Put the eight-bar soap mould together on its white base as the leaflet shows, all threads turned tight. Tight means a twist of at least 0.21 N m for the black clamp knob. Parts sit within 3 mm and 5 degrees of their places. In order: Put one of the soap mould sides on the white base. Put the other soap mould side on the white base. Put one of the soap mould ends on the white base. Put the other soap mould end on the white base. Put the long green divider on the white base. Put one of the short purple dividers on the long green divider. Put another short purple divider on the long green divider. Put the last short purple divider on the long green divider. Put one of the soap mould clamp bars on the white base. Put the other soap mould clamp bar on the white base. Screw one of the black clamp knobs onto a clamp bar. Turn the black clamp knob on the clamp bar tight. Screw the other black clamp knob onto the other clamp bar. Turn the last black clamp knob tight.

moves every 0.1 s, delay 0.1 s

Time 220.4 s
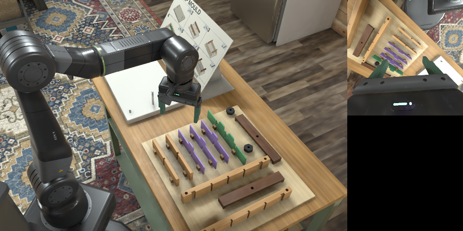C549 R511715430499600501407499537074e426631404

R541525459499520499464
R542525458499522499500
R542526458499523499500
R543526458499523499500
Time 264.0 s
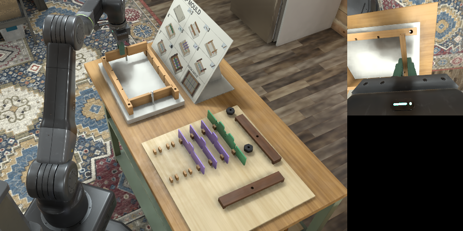C549 R447752559500600500458500591011e421667477

R499506502
R500507501
R500507501
R500507501
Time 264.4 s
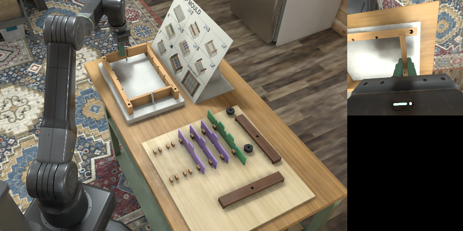C549 R447754559500600500458500591011e421667478

R500507502
R500507502
R499507502
R499507501
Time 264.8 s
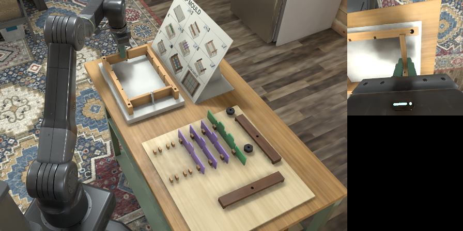C549 R447757559500600500458500591011e421668479

R499507501
R500507501
R500507501
R500507502
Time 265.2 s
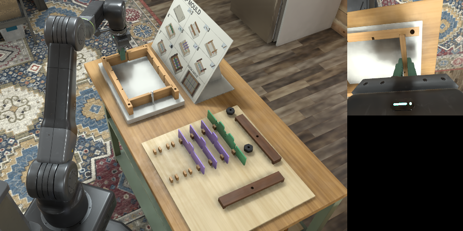C549 R447759559500600500458500591011e421669479

R499507502
R499507502
R499507501
R500505501
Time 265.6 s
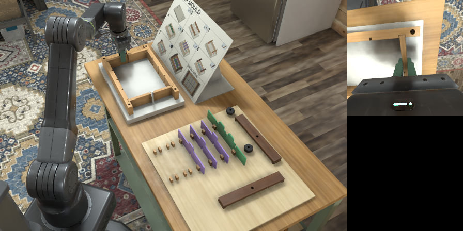C549 R447762559500600500458500591011e421670480

R500503501
hold
hold
R499502501
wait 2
R500502502
R499502501
hold
